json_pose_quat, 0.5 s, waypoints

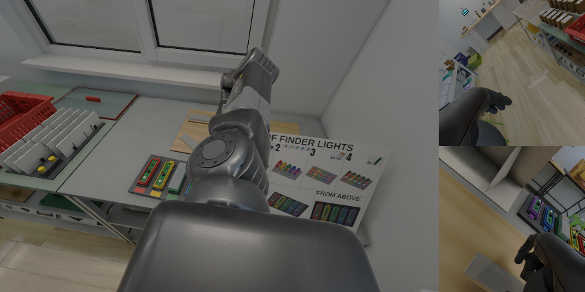R 57 -690 41, 0 1 -100, 0 100 1, 26, tips 16 18 106, 16 75 107, 7 43 74, -10 40 66, -22 39 60. L 516 138 525, 0 0 -100, -100 0 0, 96, tips 15 12 123, 21 -106 124, 4 -106 125, -13 -107 122, -28 -104 102. Base. Head -81 47. Camera 22 -83 600, 7 -67 -74, -99 -15 4
{"right": {"position": [0.057, -0.690, 0.041], "rotation": [0.002, -0.001, 1.000, 0.007], "gripper": 0.026, "thumb": [0.016, 0.018, 0.106], "index": [0.016, 0.075, 0.107], "middle": [0.007, 0.043, 0.074], "ring": [-0.010, 0.040, 0.066], "little": [-0.022, 0.039, 0.060]}, "left": {"position": [0.516, 0.138, 0.525], "rotation": [0.001, -0.707, 0.707, 0.001], "gripper": 0.096, "thumb": [0.015, 0.012, 0.123], "index": [0.021, -0.106, 0.124], "middle": [0.004, -0.106, 0.125], "ring": [-0.013, -0.107, 0.122], "little": [-0.028, -0.104, 0.102]}, "base": [0.000, 0.000, 0.000], "head": [-1.420, 0.819]}

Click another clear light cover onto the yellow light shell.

{"right": {"position": [0.056, -0.692, 0.032], "rotation": [0.002, 0.001, 1.000, 0.002], "index": [0.016, 0.076, 0.107], "ring": [-0.010, 0.041, 0.066], "little": [-0.021, 0.039, 0.059]}, "left": {"position": [0.517, 0.139, 0.524], "rotation": [0.000, -0.707, 0.707, 0.001]}}
